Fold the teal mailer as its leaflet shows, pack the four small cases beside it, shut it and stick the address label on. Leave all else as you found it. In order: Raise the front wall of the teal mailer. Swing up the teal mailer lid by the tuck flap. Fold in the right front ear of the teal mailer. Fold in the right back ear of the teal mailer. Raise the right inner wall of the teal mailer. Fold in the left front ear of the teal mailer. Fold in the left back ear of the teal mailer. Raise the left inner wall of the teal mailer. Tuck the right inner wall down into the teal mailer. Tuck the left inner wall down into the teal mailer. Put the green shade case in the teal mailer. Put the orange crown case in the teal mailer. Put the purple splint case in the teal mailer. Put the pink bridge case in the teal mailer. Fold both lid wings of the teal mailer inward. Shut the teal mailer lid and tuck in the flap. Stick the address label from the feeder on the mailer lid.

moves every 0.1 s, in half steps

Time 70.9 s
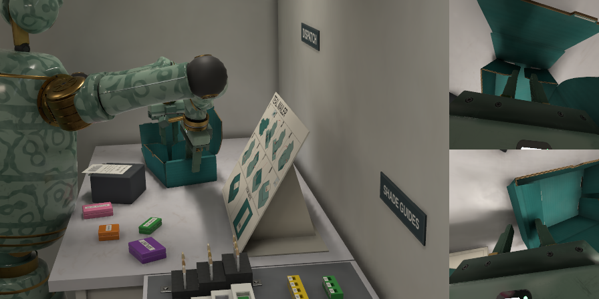C516 R473639703489596526465471589045e490560622 L454635754501600500594499535026e386593773

R503546496454500481500
R504548496466500486500e499508577
R504534496480500492500
hold
hold
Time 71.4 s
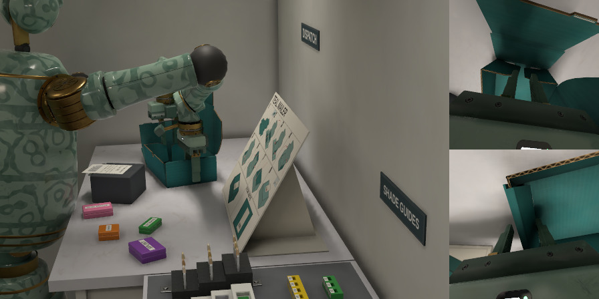C516 R474647702500600500463500593046e489559640 L454635754501600500594499535025e385593773

hold
R503504496500500500462
hold
R502502495498502501500
R502506495
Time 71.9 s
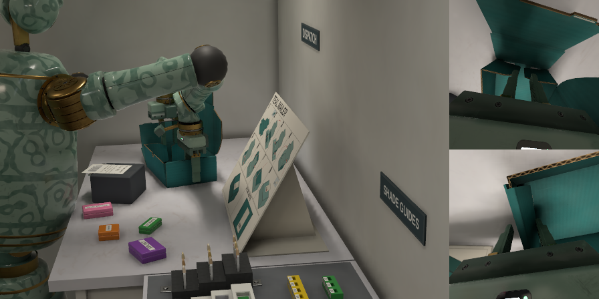C516 R474647702500600501464499593046e490559639 L454635754501600500594499535025e385593773

R503520496
R504532494497500499500
R504534496
hold
R500510504
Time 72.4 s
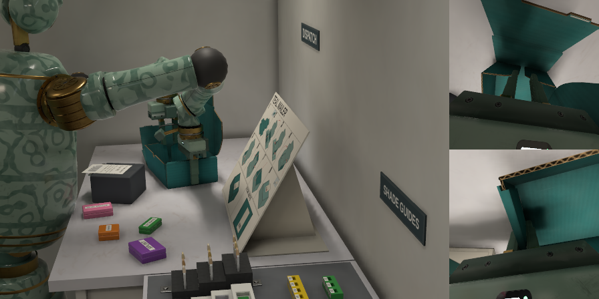C516 R474650701501600500465501594009e490560640 L454635754501600500594499535026e386593773

R500502504501498502497
R500500504
hold
hold
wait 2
R499500503 L499472503498496501520
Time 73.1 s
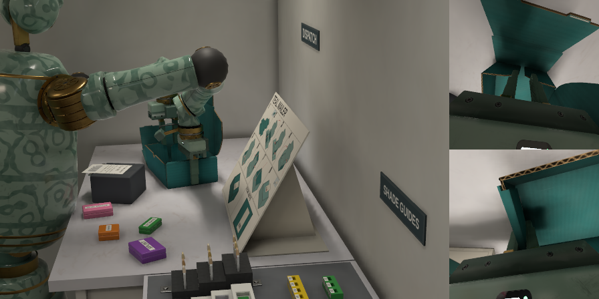C516 R474650701501600499465501594009e490560640 L454635754501600500594499535025e385593773

R500502500 L498432505498488501500
R501502493 L492430515496466500500
R500502487 L484454526493444499500
R500502487 L484472535491436500500
R501502488 L483478538489436501500
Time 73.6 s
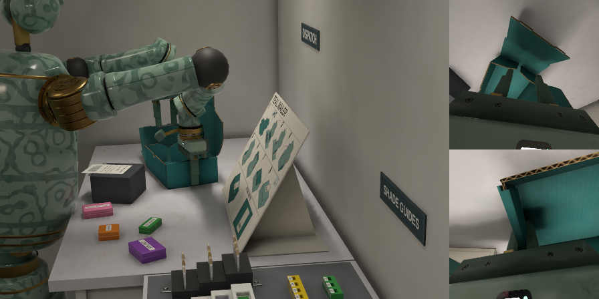C516 R474650699501600500464500593009e490560638 L452621760501600495574502567045e382581779

R501502488 L481486539491434500500
R501502488e503512485 L481494541492434502500e469494523
R501502488e504516482 L480504544494436505500
R501502488e503514485 L480510544492436506500
R501502488 L478512545494434505500
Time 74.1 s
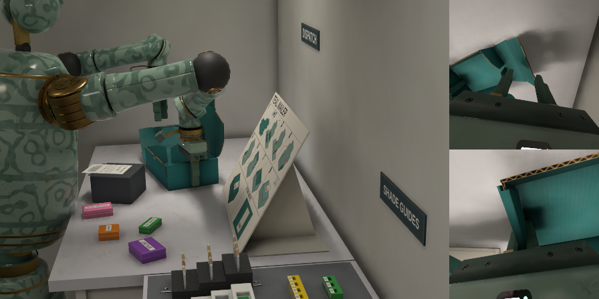C516 R475650697501600500464500593009e491562634 L447620771503599489526509596045e374578785

R501502488 L478514545494434505500
R500502487 L480512544494436505500
R500502487 L480512539494440505500
L488506524496464502500
L496502509498488501500
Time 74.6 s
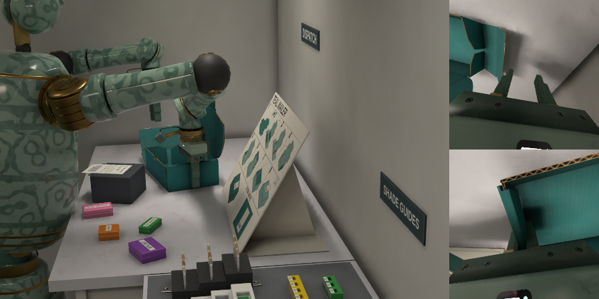C516 R475650694501600500464500593009e491562631 L442623783506599485466516593045e367577789

hold
hold
hold
hold
L498498496
hold
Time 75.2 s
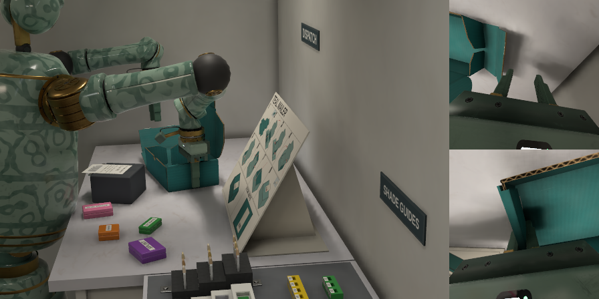C516 R475650694501600500464500593009e491562631 L442623783506599485465516592045e367577789

hold
hold
L496534500488500495500
L495570494475498490500
L508586462463498485500
L526578428458500483500
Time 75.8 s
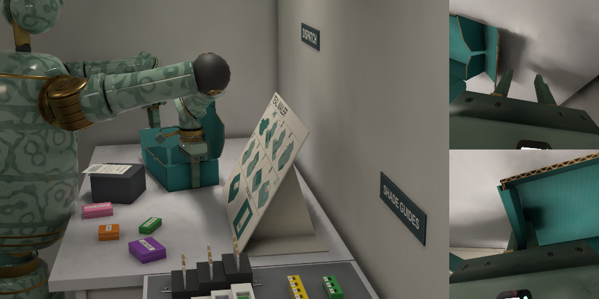C516 R475650694501600500464501593009e491562631 L441633781510596473466529589045e363588790

L529542425463500485500
L526504435471498488500
L522480442478500491500
L523470439480500492500
L525474438483500493500
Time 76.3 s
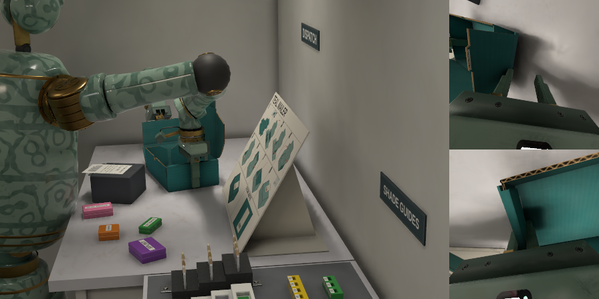C516 R475650694501600500464501593009e491562631 L449637761521581445471559575045e365597787

L521482444488500495500
L512490467
L505496488497500499500
hold
hold
